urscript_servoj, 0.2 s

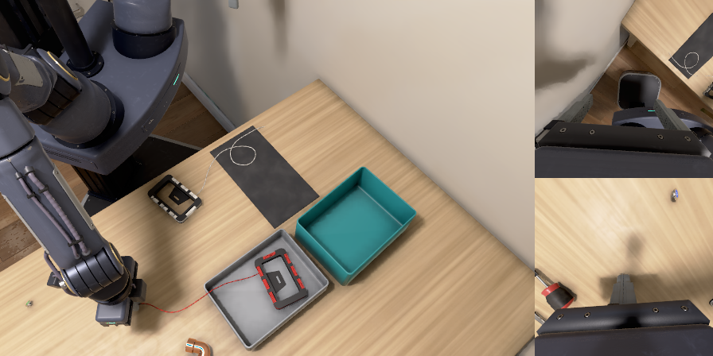R joints 29 27 -20 109 -10 32 122, 325 -475 22, 0 0 -100, -34 94 0, 0. L joints -23 -2 -5 117 -20 73 25, 318 196 256, 0 0 -100, 0 -100 0, 110. Torso joints 504. Camera 636 -587 867, -16 47 -87, 95 32 0
servoj([0.4992, 0.4745, -0.3473, 1.8945, -0.1705, 0.5521, 2.1334]) # right
rq_move(255) # right
servoj([-0.4023, -0.0433, -0.0914, 2.0386, -0.3524, 1.2766, 0.4367]) # left
rq_move(0) # left
set_torso([0.504])

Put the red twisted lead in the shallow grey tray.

servoj([0.5131, 0.4482, -0.3173, 1.8813, -0.2018, 0.5925, 2.0209]) # right
rq_move(254) # right
